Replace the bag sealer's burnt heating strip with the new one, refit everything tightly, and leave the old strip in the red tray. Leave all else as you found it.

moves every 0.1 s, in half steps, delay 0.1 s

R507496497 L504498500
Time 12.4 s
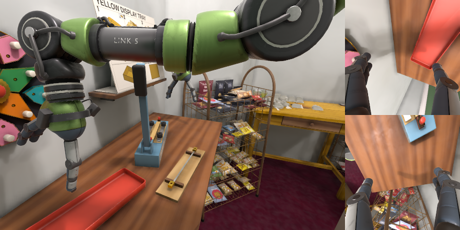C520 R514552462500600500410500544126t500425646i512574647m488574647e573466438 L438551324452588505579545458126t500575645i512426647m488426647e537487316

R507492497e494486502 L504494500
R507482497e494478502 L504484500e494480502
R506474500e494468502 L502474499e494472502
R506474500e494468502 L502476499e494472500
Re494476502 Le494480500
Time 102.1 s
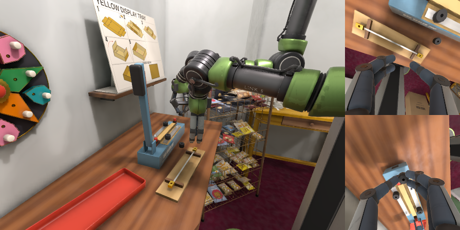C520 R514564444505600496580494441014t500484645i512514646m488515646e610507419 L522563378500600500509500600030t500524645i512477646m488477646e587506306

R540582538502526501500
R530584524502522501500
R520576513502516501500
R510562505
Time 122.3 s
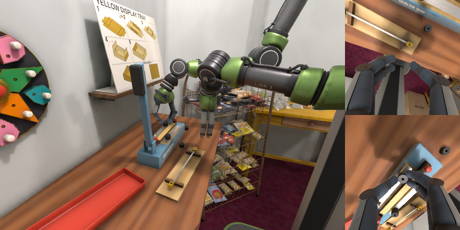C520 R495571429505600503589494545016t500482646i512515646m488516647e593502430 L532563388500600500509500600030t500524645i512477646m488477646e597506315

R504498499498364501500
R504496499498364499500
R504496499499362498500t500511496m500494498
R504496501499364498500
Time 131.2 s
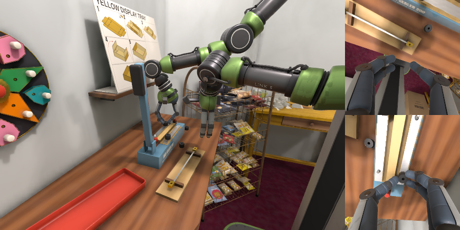C520 R496571429494600499400494494014t500484645i512514646m488515646e563485428 L532563388500600500509500600030t500524645i512477646m488477646e597506315

R502498501502364499500
R502496501502364499500
R502496501502364499500
R501498502502364499500
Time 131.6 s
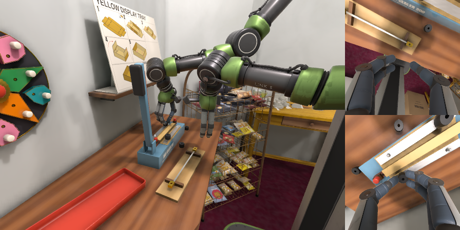C520 R495571429496600495435494424014t500484645i512514646m488515646e569489424 L532563388500600500509500600030t500524645i512477646m488477646e597506315

R502498501502362499500
R502498499502362501500
R502498499501364502500
R502498499501364502500
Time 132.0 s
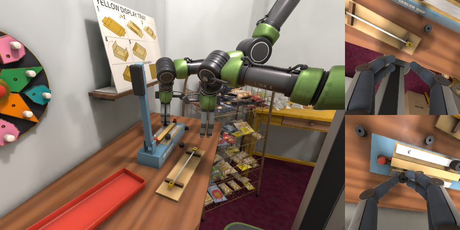C520 R495571429501600494510494401014t500484645i512514646m488515646e581497424 L532563388500600500509500600030t500524645i512477646m488477646e597506315

R502498499501364502500
R502498499501366502500
R502498499501374502500
R502498499499408502500
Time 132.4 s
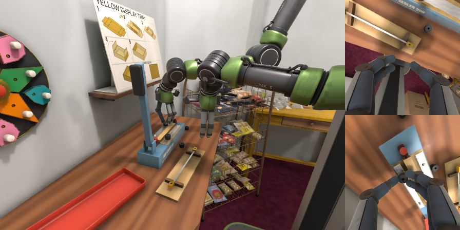C520 R495571429505600497578494438014t500483645i512514646m488515646e591501426 L532563388500600500509500600030t500524645i512477646m488477646e597506315

R502498499499450502500
hold
hold
hold
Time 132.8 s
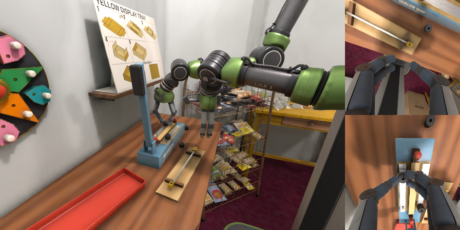C520 R495571429505600500596495474014t500484645i512514646m488515646e595503427 L532563388500600500509500600030t500524645i512477646m488477646e597506315

hold
R504498501498510501500t500505499i500496499m500496499
R504498501498522501500t500501500i500499500m500499500
R504498501500550500500t500499500i500501500m500501500
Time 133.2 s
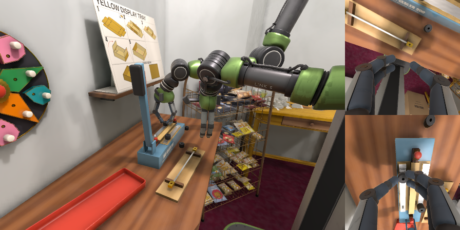C520 R495571429505600499596495472015t500483645i512514646m488515646e595503427 L532563388500600500509500600030t500524645i512477646m488477646e597506315

R504498501500578500500t500498500i500503500m500503500
R504498501500604500500t500497500i500504500m500504500
R502498501500620500500t500498499i500504500
R502498501500628500500t500498499
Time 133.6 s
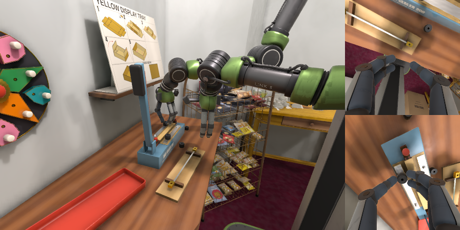C520 R495571429504600496573494432021t500480646i512517646m488518646e592502426 L532563388500600500509500600030t500524645i512477646m488477646e597506315

R502498499500632500500i500502500
R502498499502632499500t500499500i500502500m500501500
R502498499502632499500i500502500m500502500
R502498501502632499500
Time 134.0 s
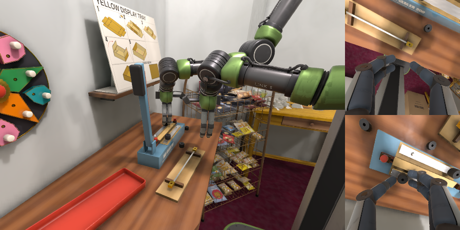C520 R495571429500600494505494400024t500478645i512520646m488520646e582497424 L532563388500600500509500600030t500524645i512477646m488477646e597506315

R502498501500632500500
R504498501500632500500
R504498501500632500500
R504496499499632498500
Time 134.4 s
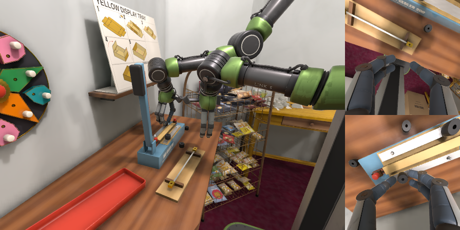C520 R495571429495600496433494426026t500478645i512521646m488521646e570490424 L532563388500600500509500600030t500524645i512477646m488477646e597506315

R502496501499632498500
R502496499499632498500
R502498501499632498500
R504498499499632498500
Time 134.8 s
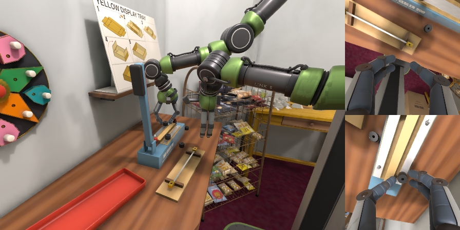C520 R495571429494600500400494495026t500478645i512521646m488521646e563485427 L532563388500600500509500600030t500524645i512477646m488477646e597506315

R504498499498632501500
R504498499498632501500
R504498499498632501500
R502498499498632499500
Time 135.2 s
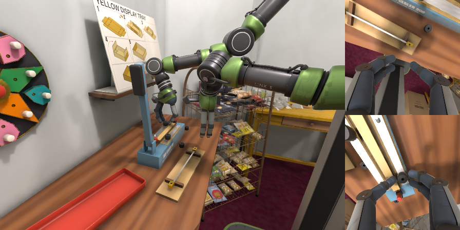C520 R495571429495600504425494566026t500478645i512521646m488521646e566487432 L532563388500600500509500600030t500524645i512477646m488477646e597506315

R502498499498632501500
R502498499498632501500
R502498499498632501500
R502498499498632501500
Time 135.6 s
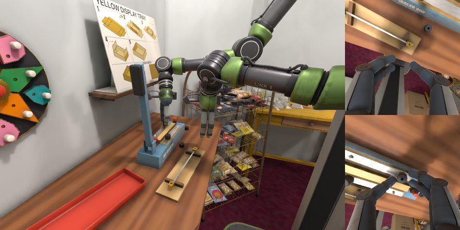C520 R495571429499600506494494600026t500478645i512521646m488521646e577494433 L532563388500600500509500600030t500524645i512477646m488477646e597506315

R502500499498632501500
R502500499500632500500
R502500499501632502500
R501498498501630502500
